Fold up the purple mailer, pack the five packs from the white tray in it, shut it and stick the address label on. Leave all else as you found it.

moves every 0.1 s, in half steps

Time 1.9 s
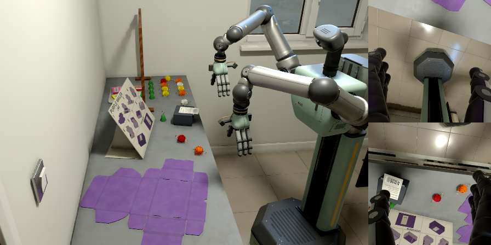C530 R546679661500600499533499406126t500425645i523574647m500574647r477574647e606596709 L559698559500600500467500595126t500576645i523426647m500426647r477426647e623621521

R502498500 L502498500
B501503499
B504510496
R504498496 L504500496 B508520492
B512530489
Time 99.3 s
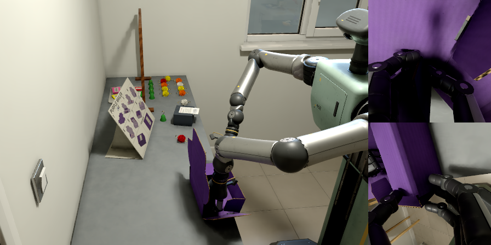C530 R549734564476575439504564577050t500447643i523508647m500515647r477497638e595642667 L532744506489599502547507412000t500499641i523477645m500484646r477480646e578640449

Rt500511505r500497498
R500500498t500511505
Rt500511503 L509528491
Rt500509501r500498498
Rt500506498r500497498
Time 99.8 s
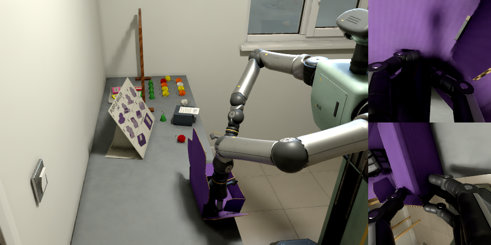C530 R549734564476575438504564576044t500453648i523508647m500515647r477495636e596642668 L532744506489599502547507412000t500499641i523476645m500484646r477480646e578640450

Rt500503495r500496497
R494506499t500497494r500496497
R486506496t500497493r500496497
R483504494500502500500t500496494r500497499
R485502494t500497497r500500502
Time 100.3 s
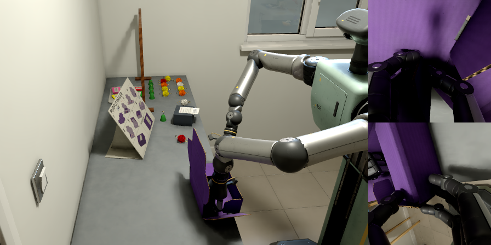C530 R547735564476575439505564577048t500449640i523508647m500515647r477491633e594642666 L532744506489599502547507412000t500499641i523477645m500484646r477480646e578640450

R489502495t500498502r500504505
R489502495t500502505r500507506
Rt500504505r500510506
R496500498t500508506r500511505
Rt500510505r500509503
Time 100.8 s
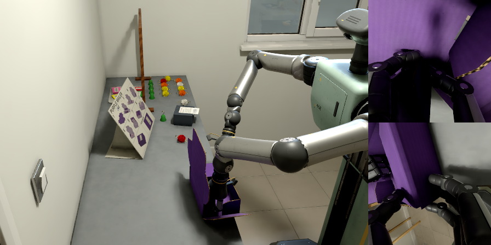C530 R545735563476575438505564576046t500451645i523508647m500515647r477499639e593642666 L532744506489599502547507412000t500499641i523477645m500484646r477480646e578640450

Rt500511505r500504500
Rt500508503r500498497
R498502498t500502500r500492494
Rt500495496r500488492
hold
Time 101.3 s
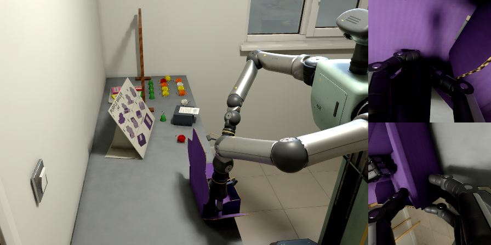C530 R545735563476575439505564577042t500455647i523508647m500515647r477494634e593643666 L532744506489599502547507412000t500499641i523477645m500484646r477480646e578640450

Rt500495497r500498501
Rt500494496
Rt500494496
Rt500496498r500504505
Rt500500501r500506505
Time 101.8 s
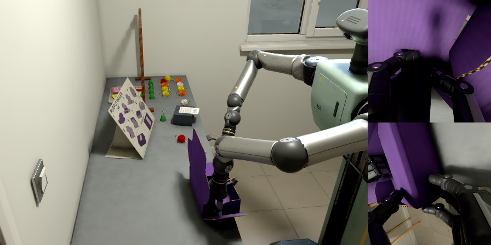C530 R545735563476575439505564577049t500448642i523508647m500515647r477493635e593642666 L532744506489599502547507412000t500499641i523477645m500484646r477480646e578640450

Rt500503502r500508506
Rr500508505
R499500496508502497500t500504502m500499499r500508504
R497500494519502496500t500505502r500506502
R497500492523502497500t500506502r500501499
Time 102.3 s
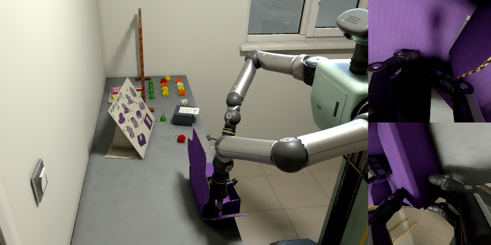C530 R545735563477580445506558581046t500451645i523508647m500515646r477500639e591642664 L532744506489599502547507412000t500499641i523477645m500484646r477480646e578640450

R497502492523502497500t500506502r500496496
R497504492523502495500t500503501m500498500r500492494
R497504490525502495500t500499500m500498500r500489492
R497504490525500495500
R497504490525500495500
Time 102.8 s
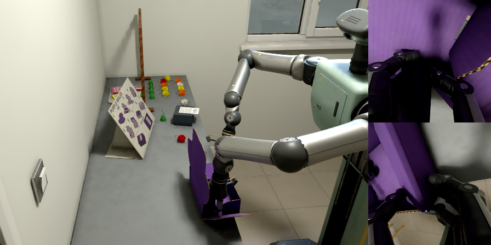C530 R545736563480591463509539592044t500452646i523508647m500514646r477493633e580638655 L532744506489599502547507412000t500499641i523477645m500484646r477480646e578640450

R497504490525500495500t500497498m500501500r500500503
R497504490525498495500t500496496r500501503
R497506490525498493500r500502504e454484436
R495508489525498493500t500497496r500504504e454482430
R495510489525498493500t500499499m500498500r500505505
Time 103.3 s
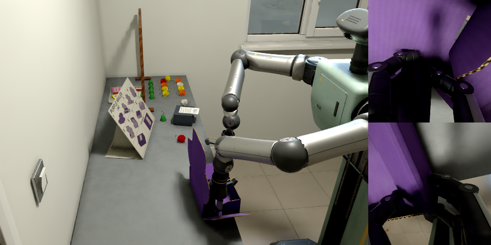C530 R545737562485598484508518598051t500448641i523509647m500517647r477493634e569634640 L532744506489599502547507412000t500499641i523477645m500484646r477480646e578640450

R495510491525498493500t500502502i500499500m500496500r500506505
R497512492525496493500
R497512492523496493500
R497508492517496496500t500503502m500498499r500498498
Rt500505503i500496499m500497498r500495496
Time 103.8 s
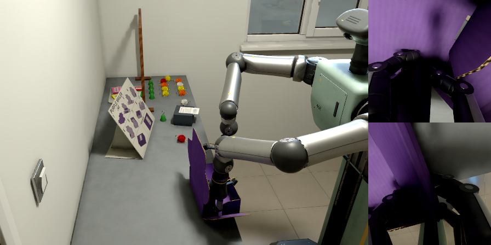C530 R544739561490600501505499600049t500450644i523510647m500516647r477497638e562633624 L532744506489599502547507412000t500499641i523477645m500484646r477480646e578640450

Rt500506503i500494497m500495497r500493494
Rt500507503i500493497m500494497r500491493
Rt500505501i500492496m500493497r500490492
Rt500502500m500493498r500490493
R499498494
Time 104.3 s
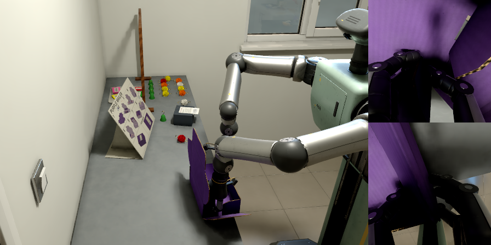C530 R544740562490600502505499600042t500453646i523507646m500513645r477493634e562633623 L532744506489599502547507412000t500499641i523477645m500484646r477480646e578640450

hold
Rt500506499i500502502m500502502r500502503
Rt500523499i500503503m500504503r500505505
Rt500522499i500504503m500505503r500506506
Rr500506505
Ri500498499m500499499r500504502
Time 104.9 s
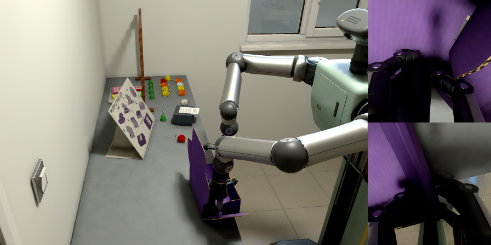C530 R544739561490600501505499600032t500469646i523512649m500518649r477497639e562633623 L532744506489599502547507412000t500499641i523476645m500484646r477480646e578640450

Ri500495497m500495497r500501499
Ri500494497m500494497r500497496
hold
hold
hold
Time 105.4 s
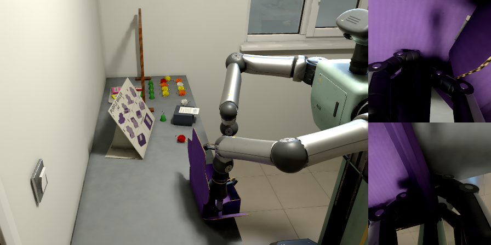C530 R544740561490600502505499600027t500472646i523510647m500516647r477496636e562633623 L532744506489599502547507412000t500499641i523477645m500484646r477480646e578640450

hold
hold
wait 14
Rt500516499i500497499r500496500
Rt500517498i500496498m500496499r500495499
Ri500494497m500494499r500493498
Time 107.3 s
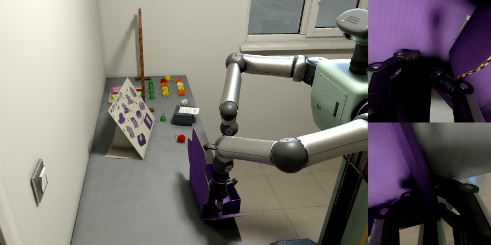C530 R544740561490600502505499600018t500480646i523509647m500516647r477495637e562633623 L532744506489599502547507412000t500499641i523476645m500484646r477480646e578640450

Ri500493497m500493499r500493497
Ri500492497r500493496
Ri500492497m500492498r500493495
Rm500493497r500494495
R499500496500502500500
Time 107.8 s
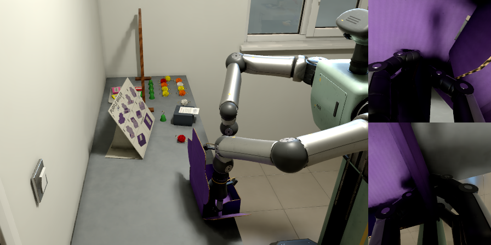C530 R544740561490600502505499600016t500480646i523508646m500514647r477494637e562633623 L532744506489599502547507412000t500499641i523477645m500484646r477480646e578640450

hold
R499498496
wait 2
Rt500523491i500501500m500501500r500501499
Rt500524490m500502500r500502499
Ri500502500
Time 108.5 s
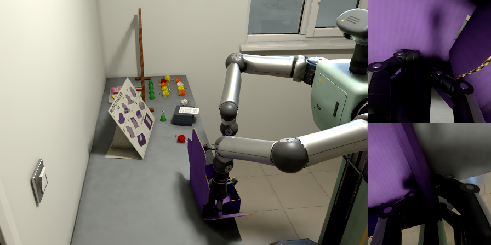C530 R544740561490600501505499600014t500485645i523510647m500517647r477497637e562633623 L532744506489599502547507412000t500499641i523476645m500484646r477480646e578640450

Ri500498500m500498499r500499498
Ri500493499m500494498r500495497
Ri500489497m500489496r500491495
Ri500488496m500486496
hold
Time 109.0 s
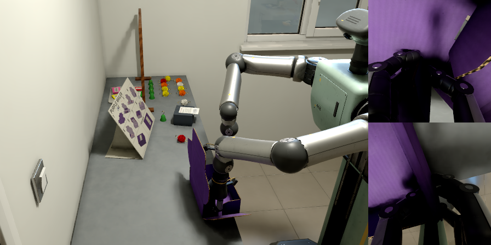C530 R544740560490600502505499600012t500488645i523511648m500517647r477497636e562633623 L532744506489599502547507412000t500499641i523476645m500484646r477480646e578640450

hold
Ri500496498m500496500r500496500
Ri500494497m500494499r500495499
Ri500493496m500492498r500494498
Rt500510497i500491496m500490499r500492497
Rt500520489i500487494m500486495r500491495
Rt500521489r500491494
R498500500500500500500i500488495
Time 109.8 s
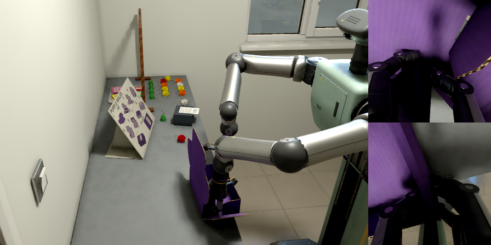C530 R545740561491600502505499600010t500487645i523509647m500515647r477494637e562633623 L532744506489599502547507412000t500499641i523477645m500484646r477480646e578640450

Rm500489495r500494494
Rr500496495
Rr500497496
hold
R498498500
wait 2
R498498504498500500500
R497498508494500499500
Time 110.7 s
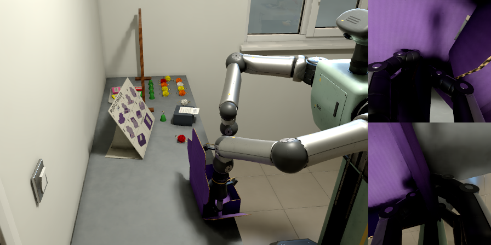C530 R544740561491600500505500600010t500488645i523509647m500515647r477495636e562633623 L532744506489599502547507412000t500499641i523476645m500484646r477480646e578640450

R497498510492500497500
R497496512494500497500
R496496514494500499500
R498496514494500499500r500500501
R498496514
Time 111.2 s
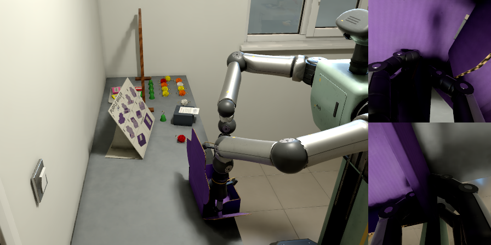C530 R544740562492599494505506600010t500487645i523507646m500514646r477494635e564634629 L532744506489599503547508412000t500499641i523476645m500484646r477480646e578640449

R500496514498502498500i500491496r500501502
Rm500491497r500502503
hold
Ri500492497r500503502
hold
R501498510
R499500510504500500500r500498498
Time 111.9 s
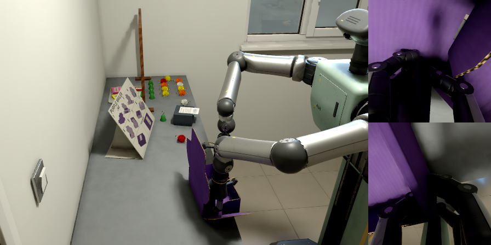C530 R544740562493599493505508600010t500486645i523507646m500514646r477496638e565634631 L532744506489599503547508412000t500499641i523475645m500484646r477480646e578640449

R497502510r500497496
R497506512508500501500r500497496
R497510512510500501500r500497496
R497512510514500502500r500496496
R499516508516500502500r500496497
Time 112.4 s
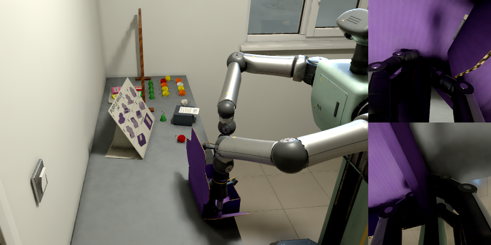C530 R543740562491600498505503600008t500487645i523506646m500513646r477495635e563634626 L532744506489599503547508412000t500499641i523475646m500484646r477480646e578640450

R499518508516500502500
R499520508516502502500 L509530489
R499522508516502502500r500499503
R499522506516502502500r500497502
Rr500496501
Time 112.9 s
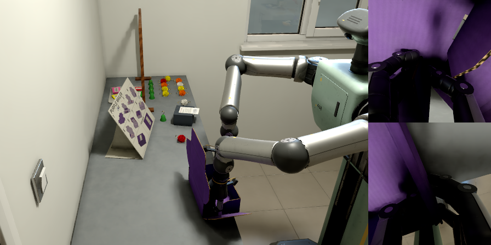C530 R543741562488599511505489599004t500490643i523506646m500512646r477494634e560634616 L532744506488599503547508412000t500499641i523475646m500484646r477480646e578640450

Rr500497502
hold
Rr500499502
hold
R499522510
R501524510
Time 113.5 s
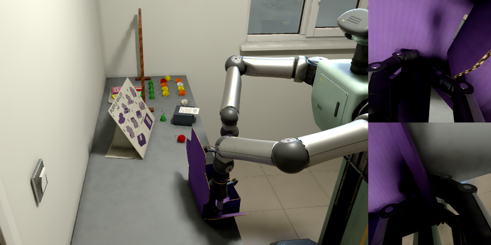C530 R543741562488599512505488599004t500491643i523506646m500513646r477493636e560634616 L532744506489599503547508412000t500499641i523475646m500484646r477480646e578640450

R500526512
R502528514
R502528514
R502530516
R502532516r500502500
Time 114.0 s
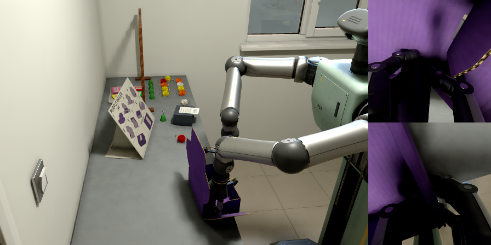C530 R543743562487599512505489599004t500492641i523507646m500514646r477493636e560635616 L532744506489599503547508412000t500499641i523474646m500484646r477480646e578640449

R502530516r500504499
Rr500505499
R502526518r500505500 L507530491
Rr500504501
Rr500501502
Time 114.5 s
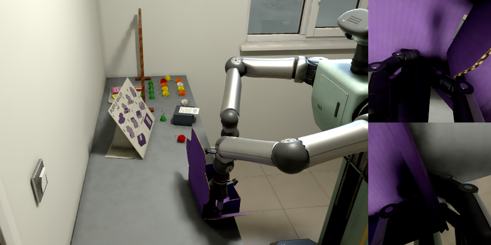C530 R543744562487598512506489599003t500493640i523508646m500515646r477498635e560635615 L532744506489599503547508412000t500499641i523474646m500484646r477480646e578640450

hold
R502522514
R503522510
R503524508
R503524504
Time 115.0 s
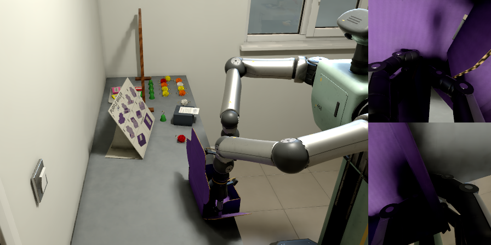C530 R543744561487598513506488599003t500495640i523509647m500516647r477498637e559635614 L532744506489599503547508412000t500499641i523475646m500484646r477480646e578640450

R504522502
R504522500
R506522499
R507522495r500494498
R507522493r500491497
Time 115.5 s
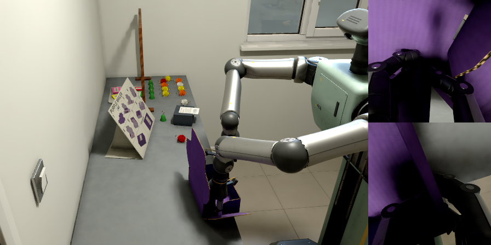C530 R543744561487598514506487599003t500498639i523512648m500519647r477498638e559636612 L532744506489599503547508412000t500499641i523475645m500484646r477480646e578640450

R507522491
R507520491r500491496
Rr500490495
Rr500489493
hold
R507518493
R505514495
R504510497
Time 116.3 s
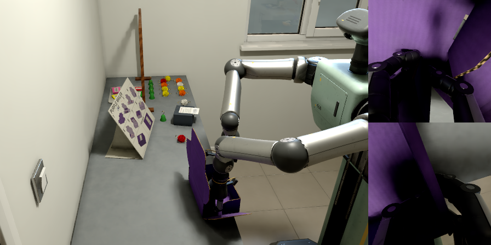C530 R543745560487598514506486599003t500499639i523513648m500519648r477496638e559636611 L532744506489599503547508412000t500499641i523476645m500484646r477480646e578640450

R504506499498500498500
R502502500
R502502500
hold
hold
Rt500486502i500493497m500493498r500500498
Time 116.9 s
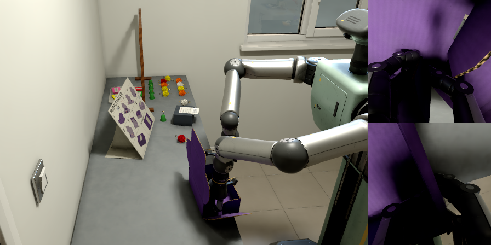C530 R544744561488598514505487599003t500498639i523512648m500519648r477494637e559636612 L532744506489599503547508412000t500499641i523475645m500484646r477480646e578640449

Rt500488500i500489495m500489496r500501497
Rt500489499i500487495m500486496r500502498
Rt500489498i500486494m500486495
Rt500488499i500487494r500502501
Rt500486501i500488495m500488496r500502503
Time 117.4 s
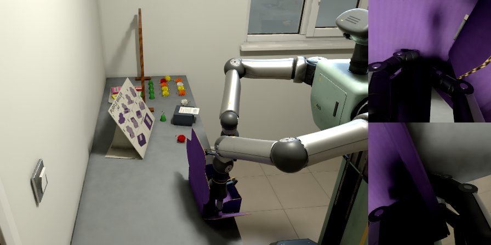C530 R544745562488598514506487599014t500481638i523506646m500513646r477495634e559636613 L532744506489599502547507412000t500499641i523476645m500484646r477480646e578640449

hold
Rt500505504i500502501m500502501r500499502
Ri500505501m500504501r500498501
Ri500506502m500506501r500497501
Ri500503500m500502499r500494498
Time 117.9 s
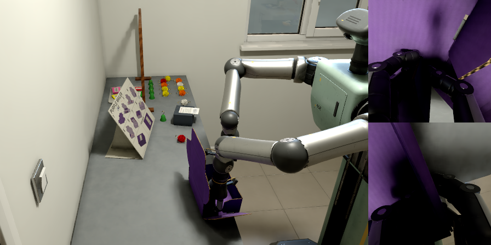C530 R544744561488598513506487599018t500483641i523513648m500519648r477498639e559636613 L532744506489599503547508412000t500499641i523475645m500484646r477480646e578640449

Ri500498499m500497498r500490495
Ri500493497m500492497r500488492
R500500500498500500500
R500494500494500499500
R498488498492500497500
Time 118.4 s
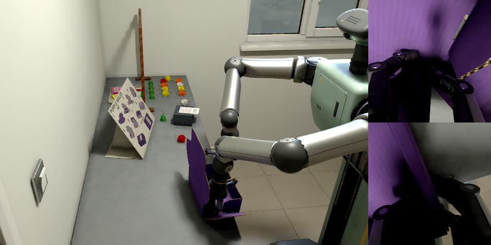C530 R544744562489599510505490599015t500483642i523510647m500516647r477491636e560636615 L532744506489599503547508412000t500499641i523476645m500484646r477480646e578640449

R499482496490500497500i500496499m500496500r500504499
R497480494490500499500i500495499m500495500r500507500
R497482496490500499500i500493499m500493500
R497486496492500499500i500491498m500490498r500507501
R497488496494500499500i500489496m500488496r500504501
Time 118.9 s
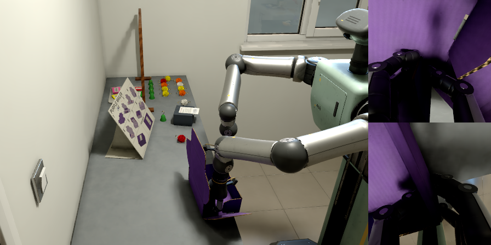C530 R544741562491600503505498600015t500483643i523509648m500516648r477498636e561634622 L532744506489599503547507412000t500499641i523476645m500484646r477480646e578640449

R497490494i500489495r500500502
hold
hold
R495496491
R493498491
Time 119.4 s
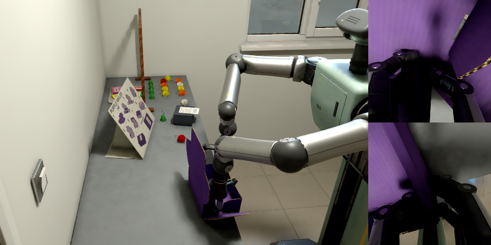C530 R543740562491600502505498600013t500483643i523507647m500514648r477498637e562634623 L532744506489599502547507412000t500499641i523476645m500484646r477480646e578640449

R493500491i500501499m500501498r500495498
R493500491i500503499m500502498r500492497
R493500491i500504499m500504498r500491496
Rm500501498r500490495
Rm500499499r500490494
Ri500499501m500498501r500489493
hold
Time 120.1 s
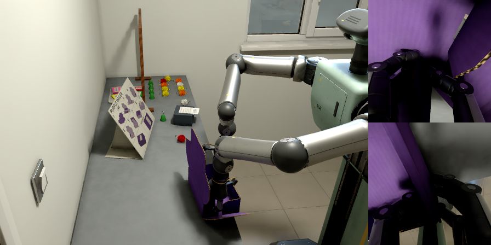C530 R543740562491600502505498600015t500484643i523511646m500517645r477495637e562634623 L532744506489599502547508412000t500499641i523476645m500484646r477480646e578640449

R494498497
R494500501
R494500503
R493500505
R493498507
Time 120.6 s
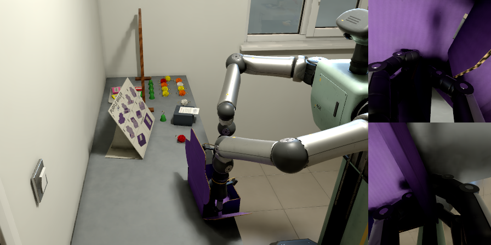C530 R542741563491600502505499600014t500483643i523509647m500515646r477491635e562634624 L532744506489599503547508412000t500499641i523475645m500484646r477480646e578640449

R495498507
R495500507i500499499m500499500r500508502
R495500507i500499500r500508502
R497500508
Rr500509503
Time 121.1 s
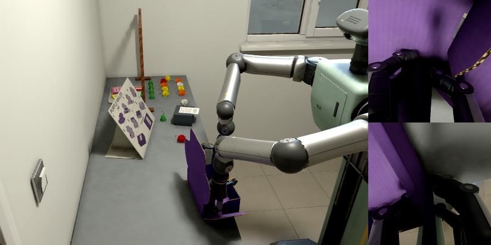C530 R542740564491600501505499600015t500481643i523509647m500515646r477496636e562634626 L532744506489599503547508412000t500499641i523475645m500484646r477480646e578640449

Rr500503502
Rr500499500
Rr500496499
Rr500496499
hold
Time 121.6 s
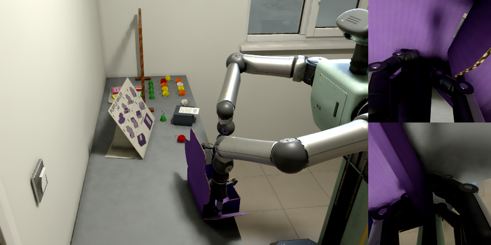C530 R542741564491600501505499600015t500481643i523508647m500514646r477496636e563634626 L532744506489599503547508412000t500499641i523475645m500484646r477480646e578640449

R500500500500500500500
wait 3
Rr500499500
hold
R499500506
R497502508502502498500
R497502508
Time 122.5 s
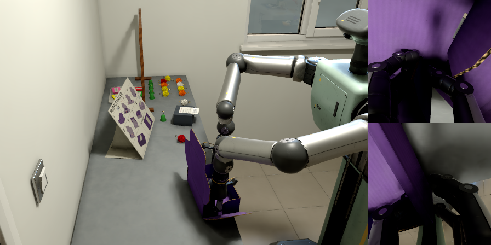C530 R542741564491600501505499600016t500481644i523508647m500514646r477494636e563634626 L532744506489599503547508412000t500499641i523475645m500484646r477480646e578640449

hold
hold
R499502506492504503500r500501499
R499502508481508504500
R499504508475510503500
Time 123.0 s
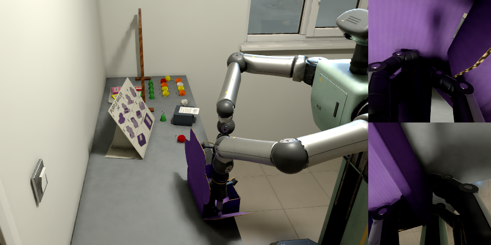C530 R542741564490599495508506600016t500481644i523508647m500514646r477495635e565635631 L532744506489599503547508412000t500499641i523475645m500484646r477480646e578640449

R499504508475510503500
R499502506475510503500r500500501
R499502506
hold
R498500502498502500500r500499500
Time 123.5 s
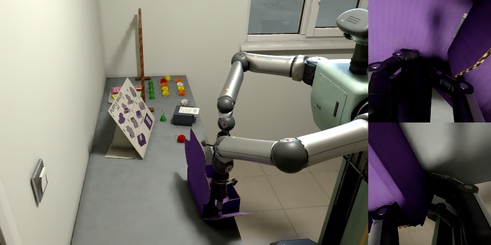C530 R542741564488597480513522597017t500480644i523508647m500514646r477495636e571638642 L532744506489599503547508412000t500499641i523475645m500484646r477480646e578640449

hold
hold
R500500500500500500500
hold
hold
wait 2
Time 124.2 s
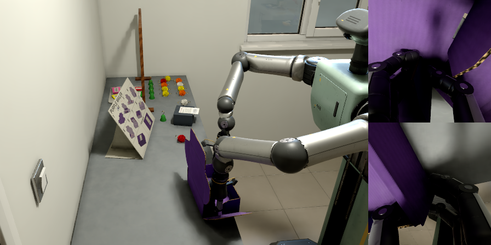C530 R542741564488597479513523596016t500481644i523508647m500514646r477495636e571638642 L532744506489599503547508412000t500499641i523475645m500484646r477480646e578640449

R500500504496502501500
R497500506494504501500
R497500506496504501500
R497500506
hold
